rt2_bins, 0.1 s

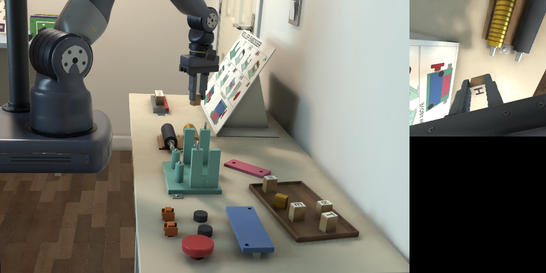R 423 256 109, 0 0 -100, -88 -48 0, 25. Base. Camera 178 -1232 490, 17 93 -32, 98 -16 7

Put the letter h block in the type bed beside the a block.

0 121 146 128 128 128 116 253 128 128 128
